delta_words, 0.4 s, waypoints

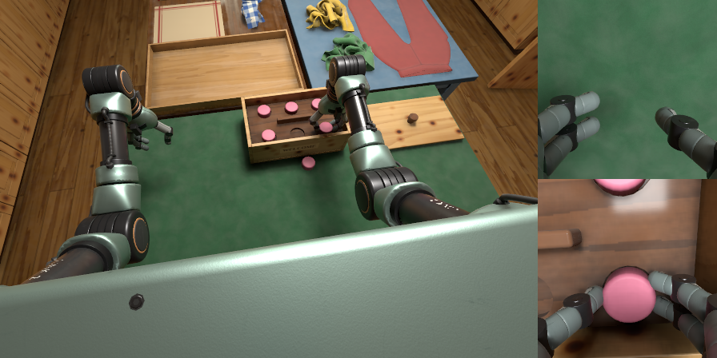R 187 679 500, -1 100 4, 99 0 15, 36, tips 0 -27 146, 12 25 147, -12 27 147. L -331 625 404, -1 100 4, 99 0 16, 46, tips 0 32 146, 12 -31 147, -12 -31 146. Base. Camera 769, 0 91 41, 100 0 0

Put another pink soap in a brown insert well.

R right 0 open 7t500496500i500504500m500504500 L right 0 close 1t500500500i500500500m500501500 B500500500
